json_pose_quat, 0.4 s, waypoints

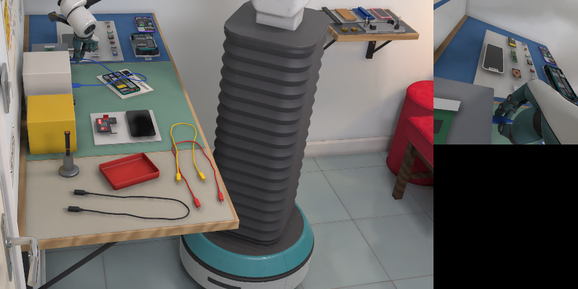R 229 -643 57, 4 -22 -97, -97 -25 2, 6, tips 11 35 124, 26 54 126, 6 58 126, -10 43 56, -22 41 50. Base. Camera 1886 427 1020, -79 -25 -56, -35 93 8
{"arm": {"position": [0.229, -0.643, 0.057], "rotation": [0.079, 0.787, -0.607, 0.083], "gripper": 0.006, "thumb": [0.011, 0.035, 0.124], "index": [0.026, 0.054, 0.126], "middle": [0.006, 0.058, 0.126], "ring": [-0.010, 0.043, 0.056], "little": [-0.022, 0.041, 0.050]}, "base": [0.000, 0.000, 0.000]}

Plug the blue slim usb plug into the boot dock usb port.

{"arm": {"position": [0.231, -0.646, 0.057], "rotation": [0.079, 0.786, -0.608, 0.083], "gripper": 0.000, "thumb": [0.017, 0.056, 0.117], "index": [0.021, 0.041, 0.121], "middle": [0.005, 0.049, 0.121], "ring": [-0.011, 0.043, 0.056], "little": [-0.022, 0.042, 0.050]}}
